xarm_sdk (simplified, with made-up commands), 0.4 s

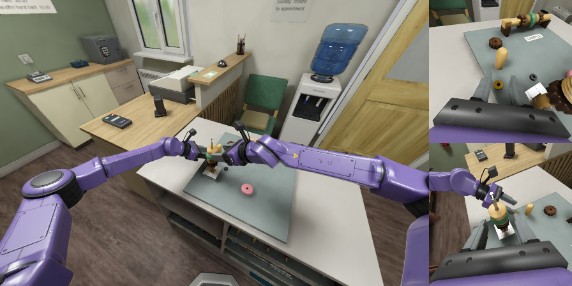R 521 6 196, 51 62 -60, 77 -63 0, 57. L 637 72 66, 42 -70 -57, -86 -51 0, 39. Base. Camera 132 5 607, 73 5 -68, 6 -100 0
right.set_servo_cartesian([521.0, 5.6, 196.0, -179.6, -53.3, 50.4])
right.set_gripper_position(513)
left.set_servo_cartesian([636.7, 71.7, 66.3, 180.0, -55.0, -59.3])
left.set_gripper_position(352)
base.move(0.0, 0.0, 0.0)

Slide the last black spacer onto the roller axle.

right.set_servo_cartesian([554.0, -28.9, 125.8, -178.6, -57.4, 67.5])
left.set_servo_cartesian([637.5, 72.1, 65.6, 179.9, -54.9, -59.2])
